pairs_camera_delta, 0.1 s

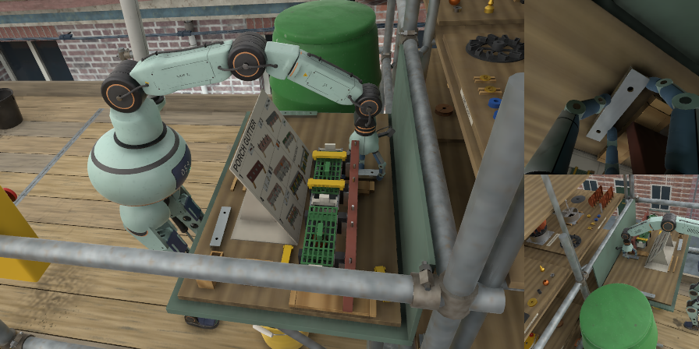R 317 -19 1267, 10 74 67, -20 67 -71, 73, tips 0 -9 148, 54 31 147, -53 32 147. Base. Camera 879, -11 -75 -65

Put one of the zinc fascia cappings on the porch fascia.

position x=-1 y=-7 z=-6 grip=-15 thumb thumb_x=+0 thumb_y=+9 thumb_z=-4 index index_x=-5 index_y=-9 index_z=+1 middle middle_x=+5 middle_y=-9 middle_z=+1 | base forward=+0 left=+0 turn_left=+0.0
